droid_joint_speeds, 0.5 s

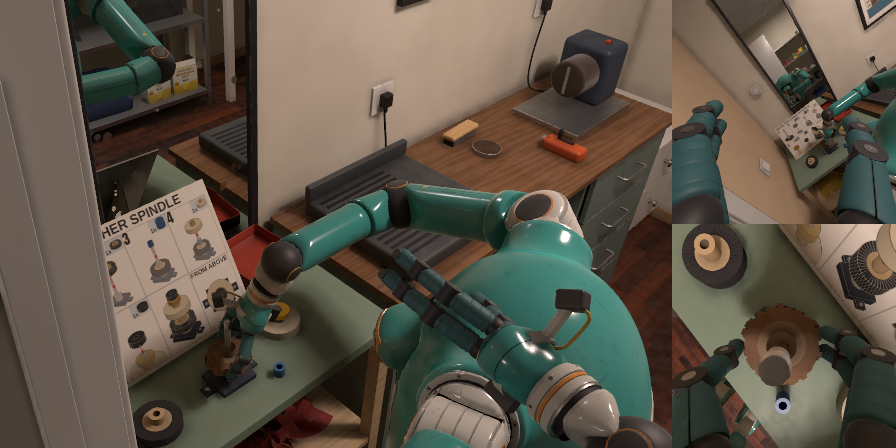R joints 69 34 -64 100 54 -74 128, 490 3 68, 33 24 -91, 63 -78 2, 82, tips 0 -53 145, 12 46 147, -12 46 146. L joints 5 97 128 131 -48 92 -69, 51 248 616, 86 -51 -1, -41 -68 -61, 126, tips 0 75 145, 12 -74 147, -12 -74 147. Torso joints 486. Base. Camera -81 789 1085, 34 -73 -59, -88 -46 6

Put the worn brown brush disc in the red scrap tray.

[0.22, 0.09, 0.13, 0.12, 0.26, -0.20, 0.03, 0.47, 0.000, 0.000, 0.000, 0.000, 0.000, 0.000, 0.000, 0.000, 0.000, 0.00, 0.00, 0.00, 0.00, 0.00, 0.00, 0.00, 0.00, 0.000, 0.000, 0.000, 0.000, 0.000, 0.000, 0.000, 0.000, 0.000, 0.000, 0.000, 0.000, 0.000]
